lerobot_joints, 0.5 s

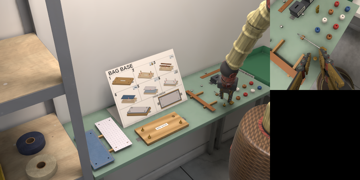R joints 34 -21 88 90 -83 20 -56, 338 -320 64, 8 -46 -88, -98 -19 1, 25. Torso joints 336. Base. Camera 42 965 975, 47 -68 -57, -84 -54 -4
{"j1.pos": 34.1, "j2.pos": -21.1, "j3.pos": 88.3, "j4.pos": 89.9, "j5.pos": -83.4, "j6.pos": 19.7, "j7.pos": -55.7, "grip.pos": 19, "t1.pos": 336.0, "forward.pos": 0.0, "left.pos": 0.0, "turn_left.pos": 0.0}

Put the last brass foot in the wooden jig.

{"j1.pos": 34.0, "j2.pos": -17.7, "j3.pos": 90.8, "j4.pos": 87.0, "j5.pos": -92.9, "j6.pos": 19.6, "j7.pos": -45.6, "grip.pos": 11, "t1.pos": 336.3, "forward.pos": 0.1, "left.pos": -0.1, "turn_left.pos": 0.0}
